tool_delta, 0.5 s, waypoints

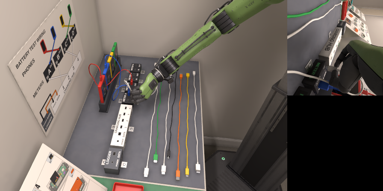R -59 766 717, -86 51 10, -13 -2 -99, 2, tips 18 34 106, 19 57 108, 7 45 64, -10 42 57. Base. Camera 824, 0 73 69, 100 0 0

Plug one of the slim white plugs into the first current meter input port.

R492500516503497502498t500505498i501495497m500500500r500499500 B500500500
